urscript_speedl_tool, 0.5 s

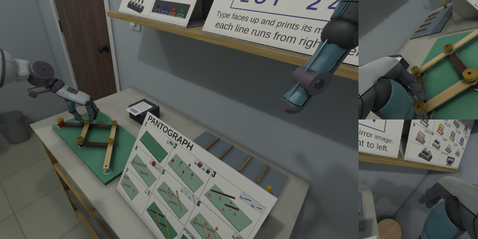R 192 87 174, 0 100 -1, 100 0 7, 119, tips 21 -14 152, 30 130 154, 6 130 155. L -399 541 728, 9 100 1, -99 9 -12, 19, tips 22 -38 154, 34 -76 155, 9 -78 155. Base. Camera 609, 3 58 81, 100 -6 0

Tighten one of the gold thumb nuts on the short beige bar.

speedl(in_tool([0.000, 0.000, 0.000, 0.00, 0.00, 0.00]), a=5) # right
rq_move(0) # right
set_thumb([0.000, 0.000, 0.000]) # right
set_index([0.000, 0.000, 0.000]) # right
set_middle([0.000, 0.000, 0.000]) # right
speedl(in_tool([-0.003, 0.000, 0.001, 0.00, 0.05, 0.55]), a=5) # left
rq_move(254) # left
set_thumb([0.005, -0.039, -0.015]) # left
set_index([-0.004, 0.015, -0.006]) # left
set_middle([0.000, 0.019, -0.008]) # left
set_base([0.000, 0.000, 0.000])
